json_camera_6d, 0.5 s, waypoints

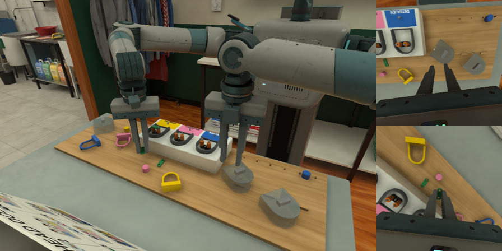R -144 72 699, 3 87 49, -100 7 -7, 13. L 109 83 563, 3 86 50, 92 18 -36, 28. Camera 1327, -3 -86 -50
{"right": {"position": [-0.144, 0.072, 0.699], "rotation": [0.096, 0.490, -0.866, -0.995, 0.070, -0.071], "gripper": 0.013}, "left": {"position": [0.109, 0.083, 0.563], "rotation": [0.401, -0.471, 0.786, 0.916, 0.178, -0.361], "gripper": 0.028}}

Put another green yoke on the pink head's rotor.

{"right": {"position": [-0.049, -0.002, 0.694], "rotation": [0.803, 0.283, -0.525, -0.596, 0.415, -0.688], "gripper": 0.006}, "left": {"position": [0.109, 0.082, 0.563], "rotation": [0.401, -0.471, 0.786, 0.916, 0.178, -0.360], "gripper": 0.028}}
